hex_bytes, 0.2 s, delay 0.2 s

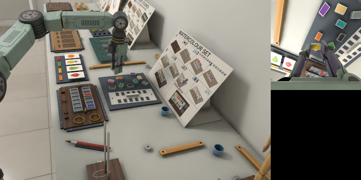R -57 586 1004, -6 100 1, 71 5 -70, 29. Base. Camera 667, 4 58 81, 100 -7 0

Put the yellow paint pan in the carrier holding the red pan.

60A70D83B81475E45ACD8800800800
